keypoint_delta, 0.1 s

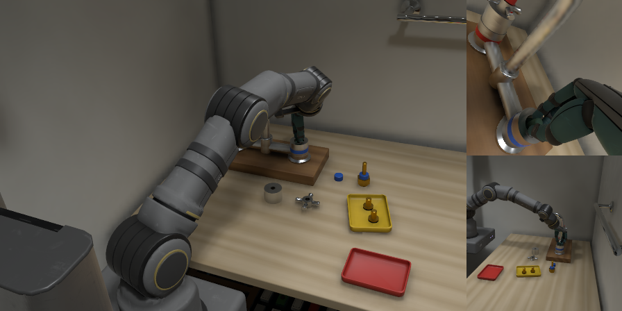R 112 666 1106, 0 100 0, -8 0 100, 6, tips 13 28 105, 18 48 106, 3 45 106. Base. Camera 763, -4 54 84, 100 8 0

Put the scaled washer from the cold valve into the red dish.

R500500500500500506501500494t501511497i499491497m500500498 B500500500
